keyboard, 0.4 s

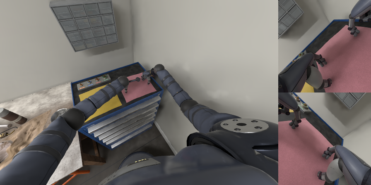R 61 602 598, -1 100 2, -59 -2 81, 48, tips 15 15 124, 24 78 125, 6 78 125, -10 40 66, -22 39 60. L -116 602 508, 0 100 2, 31 2 -95, 48, tips 15 -15 124, 24 -78 125, 6 -78 125, -10 -40 66, -21 -40 59. Base. Head -20 52. Camera 1578, 0 79 62, 100 0 0

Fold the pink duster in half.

R> x5 thumb 1 4 0 index 0 -4 0 middle 0 -4 0 L> x5 thumb 0 -5 0 index 0 4 0 middle 0 4 0
